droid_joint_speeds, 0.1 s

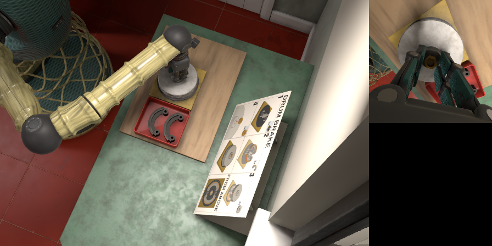R joints 110 25 86 99 -71 -92 -161, 697 38 127, 0 0 -100, 81 -58 0, 27. Torso joints 438. Camera 1115 -612 1766, -17 29 -94, 85 53 1

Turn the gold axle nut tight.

[0.00, 0.00, 0.00, 0.00, 0.00, 0.00, 0.00, 1.00, 0.000]
